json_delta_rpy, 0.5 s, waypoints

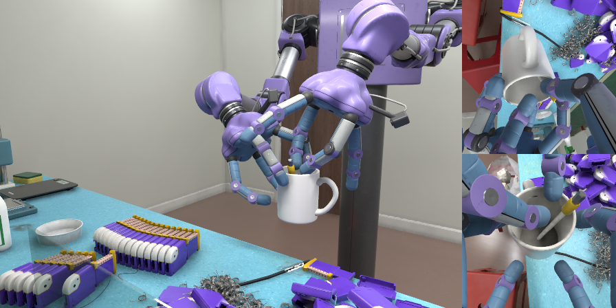R 775 -142 913, 32 66 -68, 45 -73 -51, 88, tips 0 -62 178, 63 5 179, 0 45 175, -45 0 175. L 799 -103 965, 16 -42 -89, 78 61 -15, 14, tips 0 16 178, 127 0 172, 0 -17 179, -126 0 171. Camera 1426 -2 1100, -92 -36 -18, -36 93 -1

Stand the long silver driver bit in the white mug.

{"right": {"position": {"x": -0.6, "y": -0.7, "z": 0.9}, "rotation": {"roll": 0.3, "pitch": -0.2, "yaw": 0.0}, "grip": 0.37, "thumb": {"thumb_x": 0.0, "thumb_y": 11.4, "thumb_z": -2.2}, "index": {"index_x": -14.8, "index_y": -13.8, "index_z": -3.1}, "middle": {"middle_x": 0.0, "middle_y": 0.0, "middle_z": -0.1}, "ring": {"ring_x": 0.0, "ring_y": 0.0, "ring_z": -0.1}}, "left": {"position": {"x": 1.4, "y": 3.2, "z": 35.1}, "rotation": {"roll": 0.1, "pitch": -0.1, "yaw": 0.0}, "grip": 0.23, "thumb": {"thumb_x": 0.0, "thumb_y": 19.5, "thumb_z": 1.6}, "index": {"index_x": 18.9, "index_y": 0.0, "index_z": -14.2}, "middle": {"middle_x": 0.0, "middle_y": -11.2, "middle_z": -0.1}, "ring": {"ring_x": -18.9, "ring_y": 0.0, "ring_z": -13.2}}}
